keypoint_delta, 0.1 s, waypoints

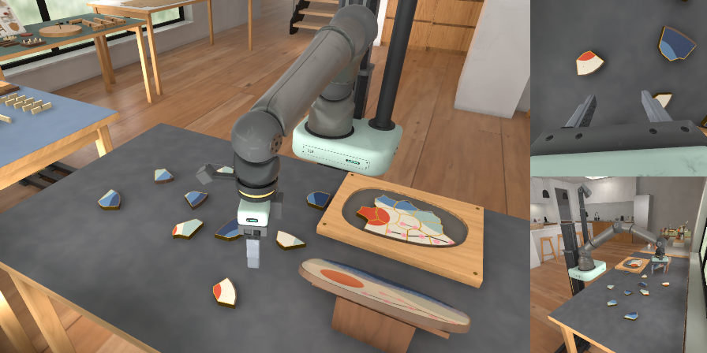R -9 477 485, 0 100 0, 11 0 99, 74. Base. Camera 1339, 1 56 83, 100 -1 0

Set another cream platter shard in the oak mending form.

R440520460490500502510500498 B500501500
